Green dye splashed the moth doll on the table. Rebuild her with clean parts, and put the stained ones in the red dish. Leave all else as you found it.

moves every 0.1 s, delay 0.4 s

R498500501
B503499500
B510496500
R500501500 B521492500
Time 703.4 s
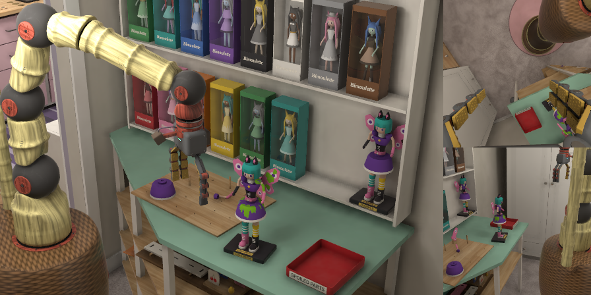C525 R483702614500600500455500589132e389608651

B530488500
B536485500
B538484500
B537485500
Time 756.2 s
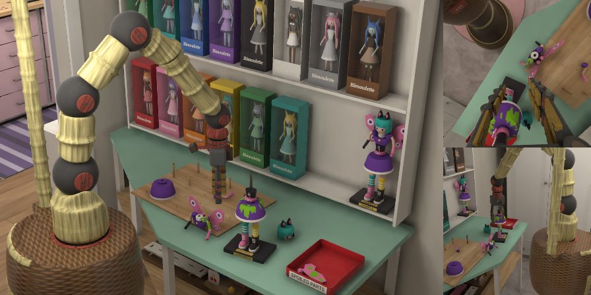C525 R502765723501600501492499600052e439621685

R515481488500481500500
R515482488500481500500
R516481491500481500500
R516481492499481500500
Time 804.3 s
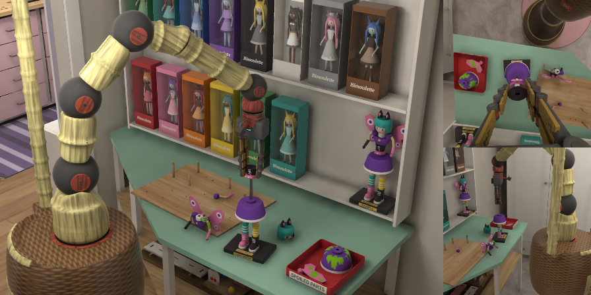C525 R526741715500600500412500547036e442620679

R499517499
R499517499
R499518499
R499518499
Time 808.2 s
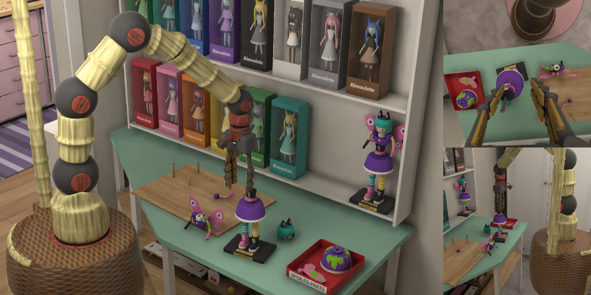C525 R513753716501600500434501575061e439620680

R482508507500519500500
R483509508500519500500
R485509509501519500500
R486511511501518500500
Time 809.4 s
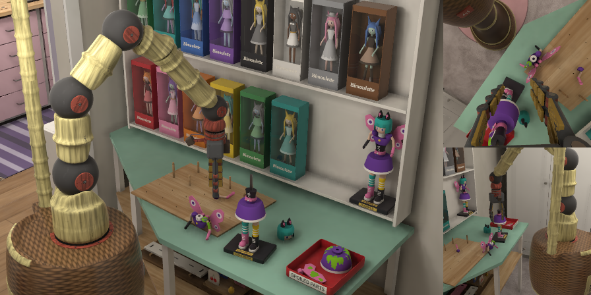C525 R495764729500600499509501600061e435621686

R489514515501519500500
R488514514501519500500
R488514514501519500500
R488514513501517500500
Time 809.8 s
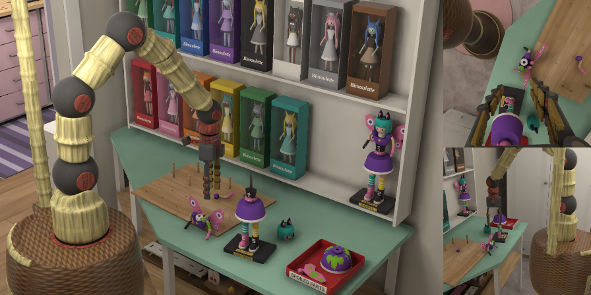C525 R491770736500600499535501594061e436624691

R490514512501516500500
R492516510500513500500
R495519507500509500500
R496519503501505500500
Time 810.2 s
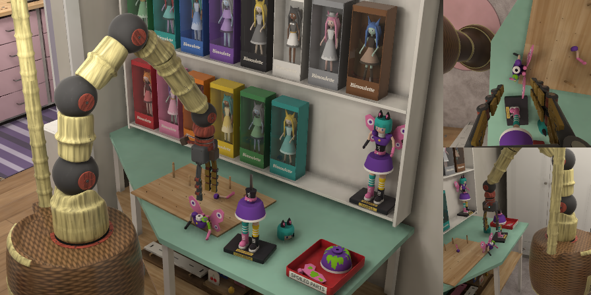C525 R487775742500600499555500583061e437627696

R498515500501502500500
R499508498
hold
hold
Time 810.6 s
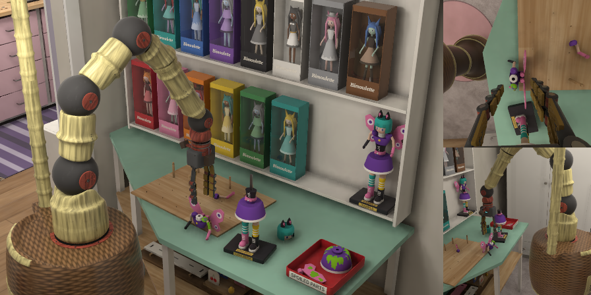C525 R485782745500600499567501575061e440630701

hold
R499507499
R500515498
R500524498
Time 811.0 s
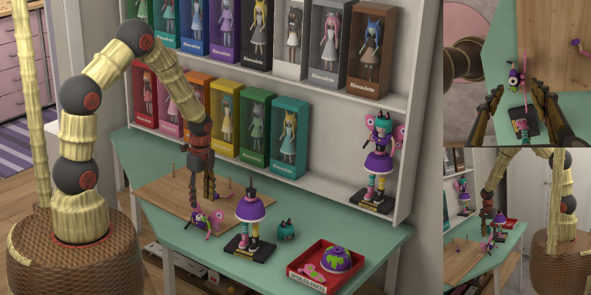C525 R484784745500600500567500574061e440631702

R500528499
R499529498
R499527498
R500520499
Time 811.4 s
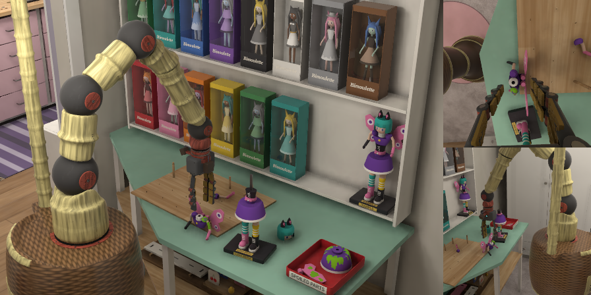C525 R485789745500600500567500574061e443634704

R499514499
R499507499
R499503498
hold
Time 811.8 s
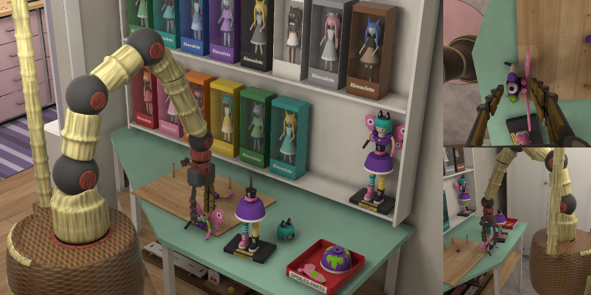C525 R485800745500600499567501574061e448641708

R500500499500500500484
hold
hold
hold
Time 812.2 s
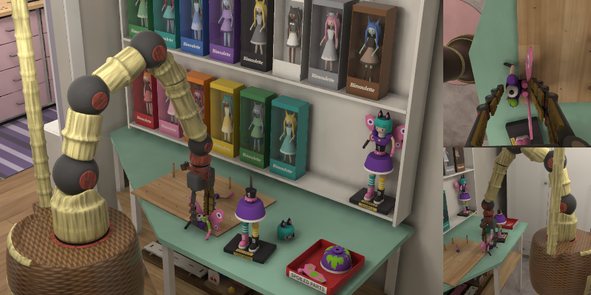C525 R484801745500600500567500574061e448642709

hold
hold
hold
hold
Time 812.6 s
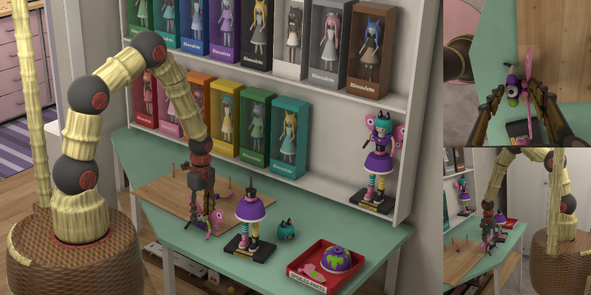C525 R484801745500600499567501574050e448642709

hold
R499500499500500500506
hold
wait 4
R500494499
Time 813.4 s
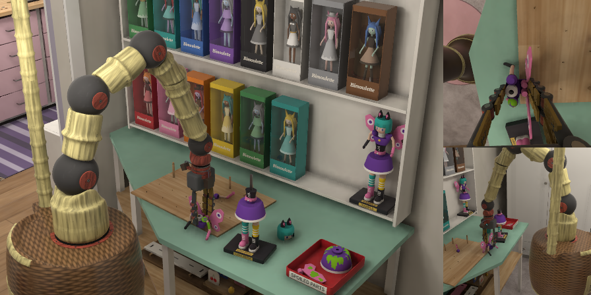C525 R484801745500600499567501574049e448642709

R500486499
R502471499
R504460499500499500500
R512457500500498500500
R521460501500497501500
R531462501500497501500
R537462499500496500500
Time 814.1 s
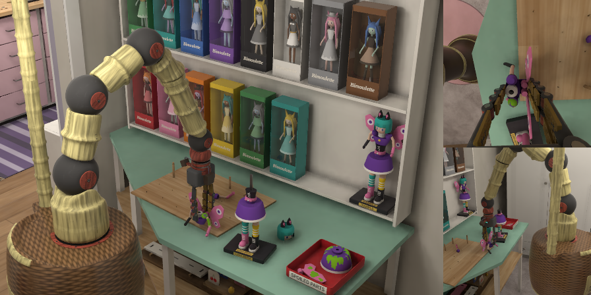C525 R485793745500600500567500574049e444635705

R539461496499495500500
R538460493499495500500
R537459489499495500500
R536459486500495499500
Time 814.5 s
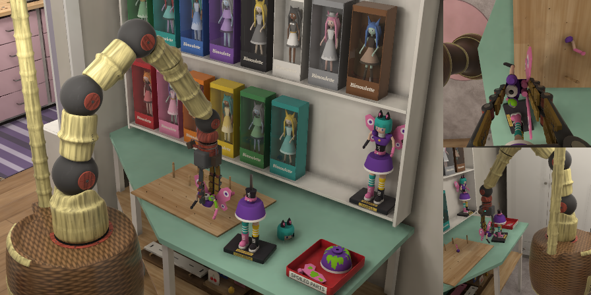C525 R496775745499600500563501578049e443630699

R535459483500495499500
R534459481499495500500
R533460479499495500500
R531462477499496500500
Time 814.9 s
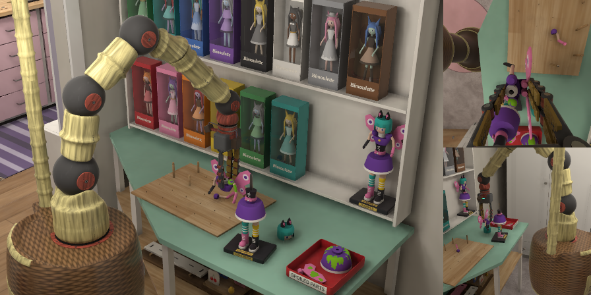C525 R512758742499600499557501582049e444626693

R526466477500496500500
R521471479500497500500
R514480485500498500500
R508489490499498500500
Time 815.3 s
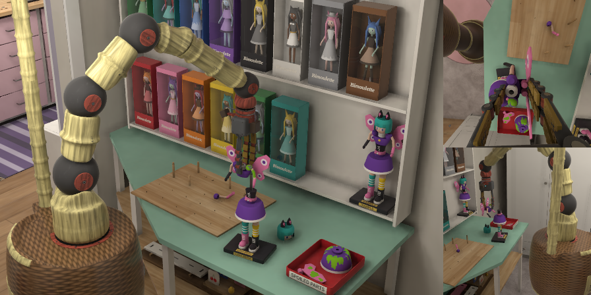C525 R524743735499600498552502585049e446623688

R503496495
hold
hold
hold
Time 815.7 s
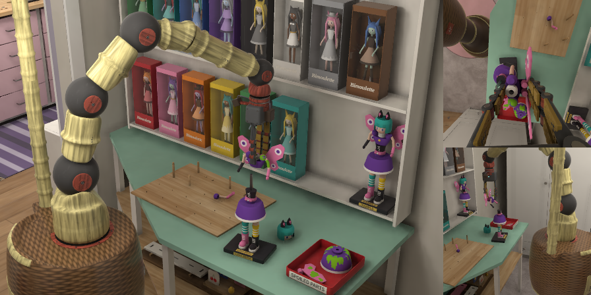C525 R532732728499600499549502587049e447622685

R497500493
R493500486
R489500479
R486500476
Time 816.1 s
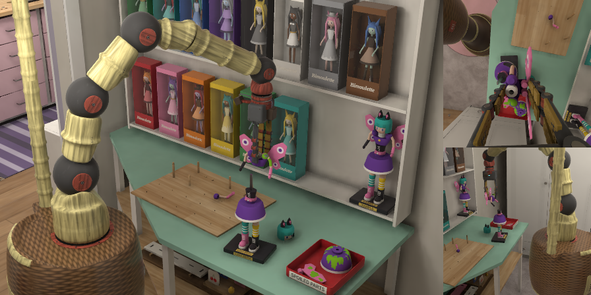C525 R532732727499600498548503588049e447622685

R488504479
R493507486
R497509494
R499509498
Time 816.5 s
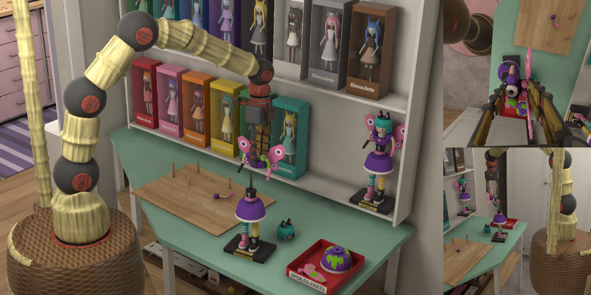C525 R528732720499600498548502588049e442619681

R499508499
R499506499
R499504498
hold
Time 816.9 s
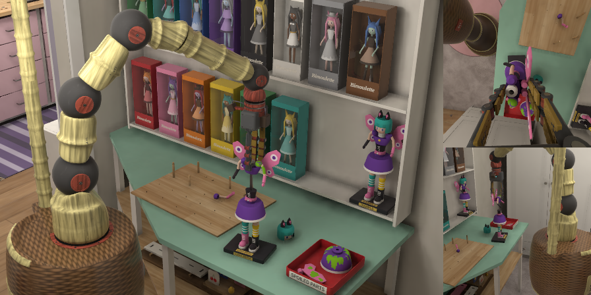C525 R527735717499600498548502588049e442619680

hold
R499506499
R499512499
R499518499
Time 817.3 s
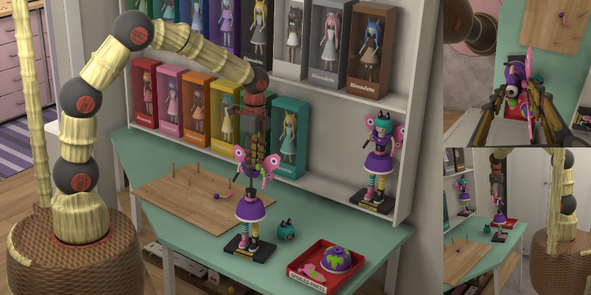C525 R527737717499600498548502588049e442620680

R500520499
R500521499
R499520499
R499515498
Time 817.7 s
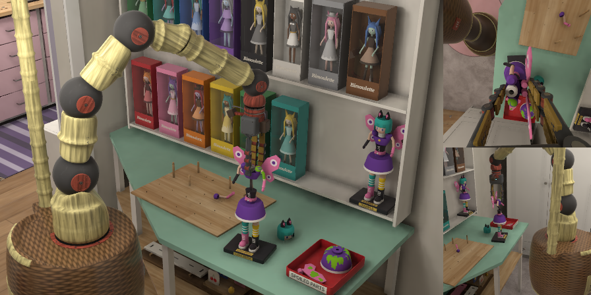C525 R527740717499600498548502588049e444621681

R499510498
hold
R499502499
hold
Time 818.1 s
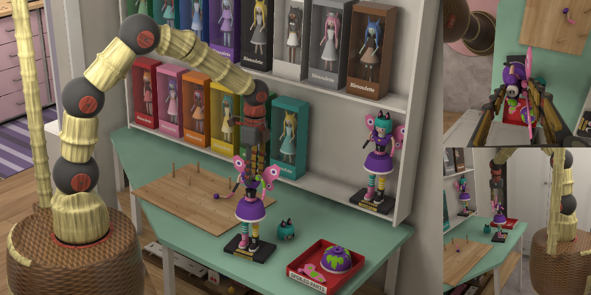C525 R527748717499600498548503588049e447623682

hold
R499502499500500500512
hold
hold
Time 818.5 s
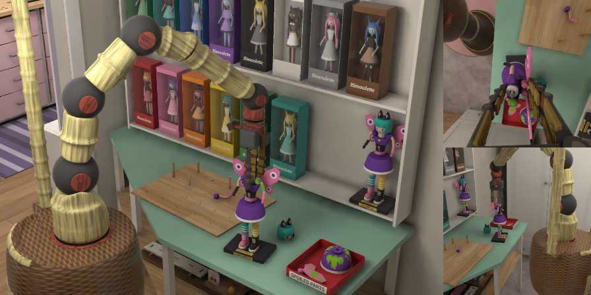C525 R527749717499600498548502588049e447624682

hold
hold
hold
hold
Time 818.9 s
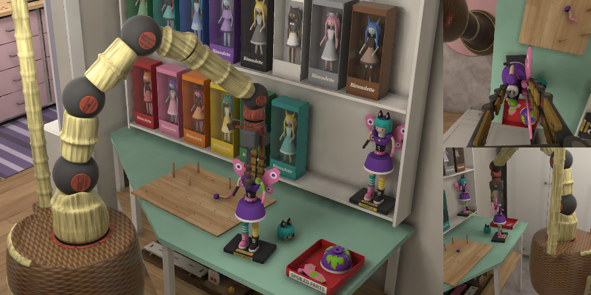C525 R527749717499600497548503588052e448624682

hold
R500495499
R500488499
R500480499
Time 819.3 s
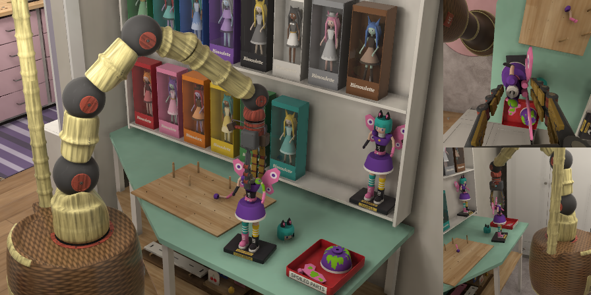C525 R527750717499600497548503588061e447624682

R499476498
R499474498
R500474498500501500500
R501478498501502500500
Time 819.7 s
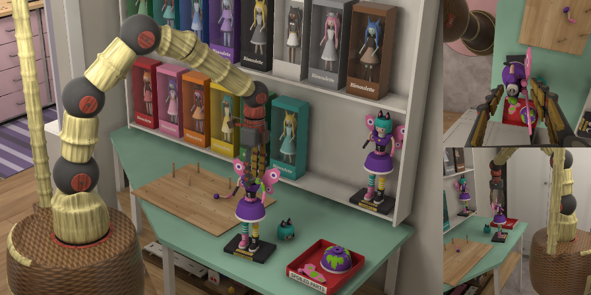C525 R527745717499600498548503588061e446622682

R502484496501504500467
R503493494501506500500
R505499493501508499500
R505503492501509499500
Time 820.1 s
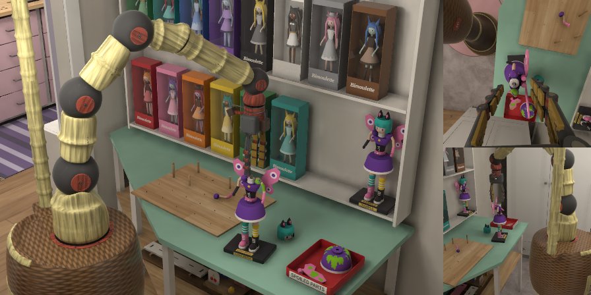C525 R527734717500600498549502587061e442619680

R504504492502509499500
R504504492502508499500
R504504492501508500500
R504503493501507500500
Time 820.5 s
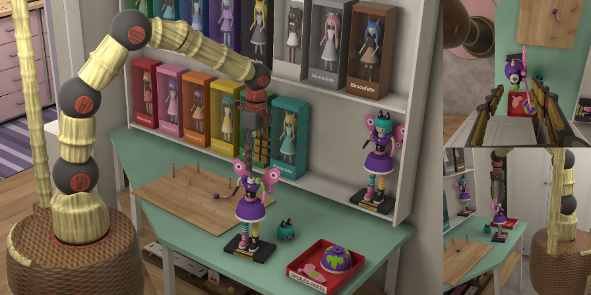C525 R529733714500600500559500581057e442619678

R503503495501505500500
hold
hold
R499500499500500499500
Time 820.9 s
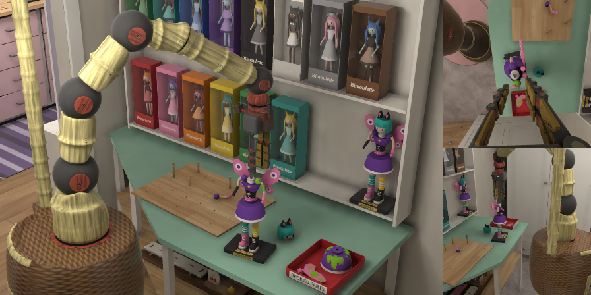C525 R531734712501600502567498574028e443619677

hold
hold
R499507499
R499515500500499500500
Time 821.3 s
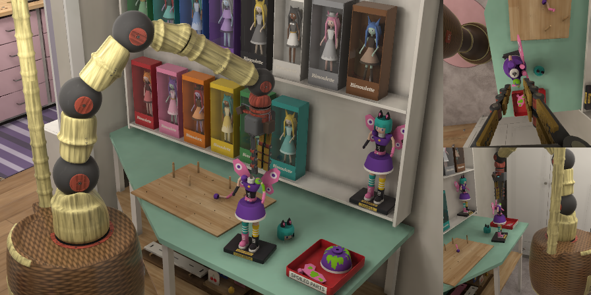C525 R531734711501600502568498573028e443619677

R499523500
R500524500
R499520499
R499514499
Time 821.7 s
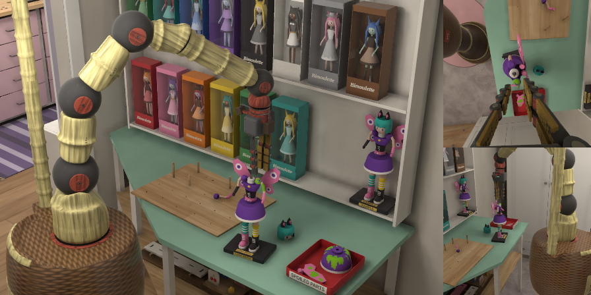C525 R531737712501600502568498574028e444620677

R499508499
R499503499
hold
R499501499500500500484
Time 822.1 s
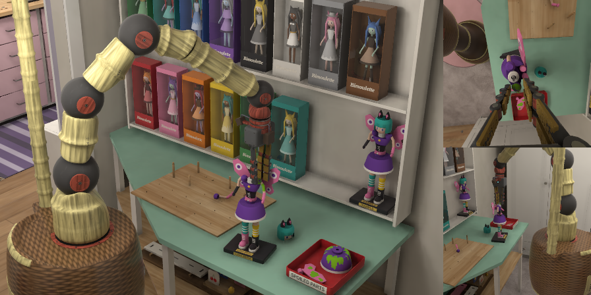C525 R531745712501600502567498574028e447622679

hold
hold
hold
hold
hold
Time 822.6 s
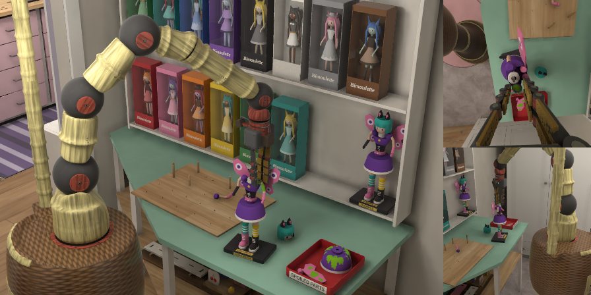C525 R531746712501600502567498574028e447622679

hold
hold
hold
R499501499500500500490
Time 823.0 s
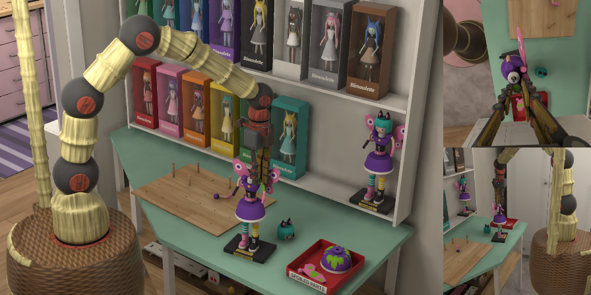C525 R531746712501600502567498574021e447622679

hold
hold
hold
hold
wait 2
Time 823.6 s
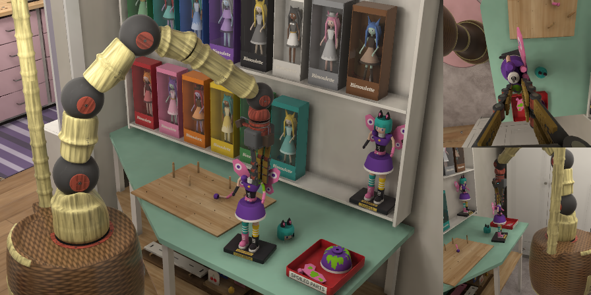C525 R531746712501600502567498574020e447622679

hold
R500501499500497500500
R500501500500495500500
R500501500500494500500
R500501501500493500500
R500501501500491500500
R500501501500491500500
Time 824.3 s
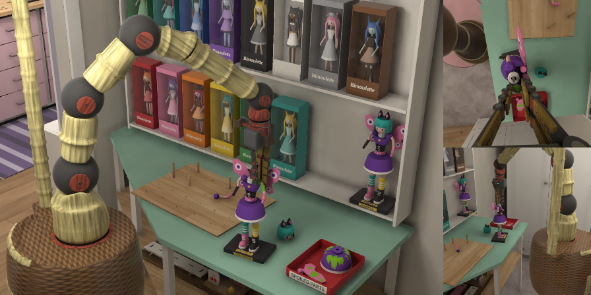C525 R531746712501600502566498575020e447622679

R500501501500493500500
R500500501500496500500
R500499501500498500500
R500498500
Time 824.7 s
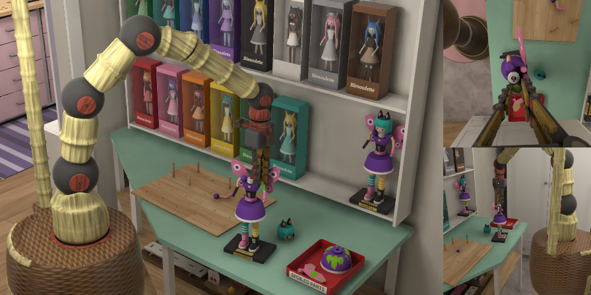C525 R532746712501600502556498583020e448623679

R499497500
R499496500
R499495499
R499495499
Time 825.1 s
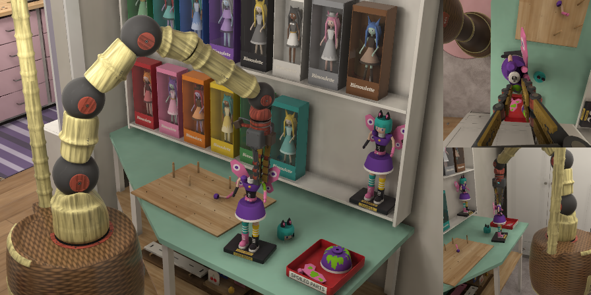C525 R532745713500600502553498585020e448623679

R499497499
hold
hold
hold
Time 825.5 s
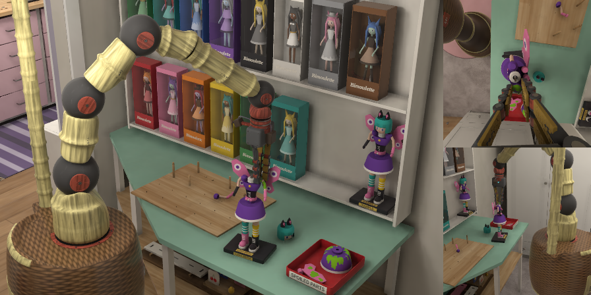C525 R532744713500600502553498585020e447622679

hold
R501496498
R503493495
R510493491500499499500
R515497486499497498500
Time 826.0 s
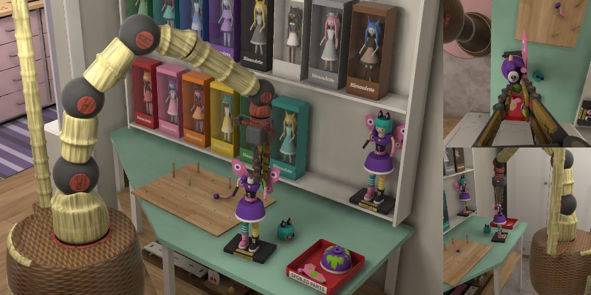C525 R532743713500600502553498585020e447622679

R516505485498493497500
R514512485498490495500
R513520485497487493500
R515523483495485491500
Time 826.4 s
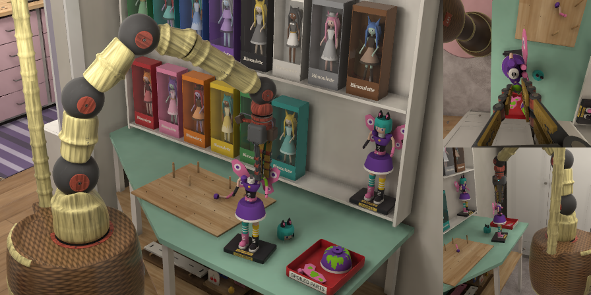C525 R535741710501600502551498586020e448622678

R516525482494483491500
R517525482494483491500
R516526482494483491500
R516526482493483491500
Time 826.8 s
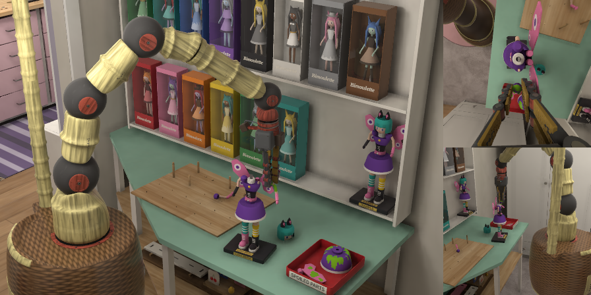C525 R541746705508600499538498592020e450624677

R516525482492483491500
R516524482492483492500
R516525482491483492500
R516525481491484492500
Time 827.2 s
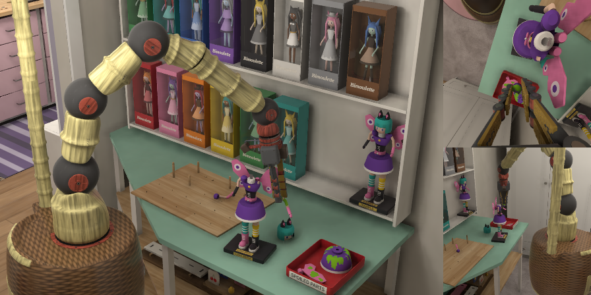C525 R548756698521598494516503599020e454627677

R516525481490484492500
R517524482490484492500
R516525483489484493500
R516525483489485493500
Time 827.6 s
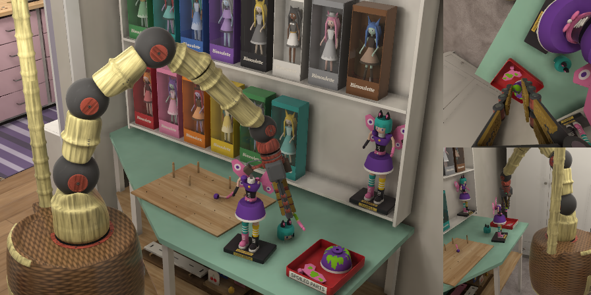C525 R556768690534593488490516598020e459632677

R516525483488485493500
R516524483488486493500
R514521485489487494500
R511518487491489495500
